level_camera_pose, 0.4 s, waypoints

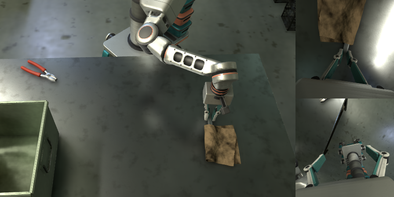R -239 805 1152, 0 100 0, -68 0 73, 144. L 273 1063 697, 0 100 0, -100 0 7, 16. Camera 1083, 2 81 59, 100 -2 0
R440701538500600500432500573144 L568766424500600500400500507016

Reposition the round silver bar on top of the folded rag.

L568765431500600500400500507000
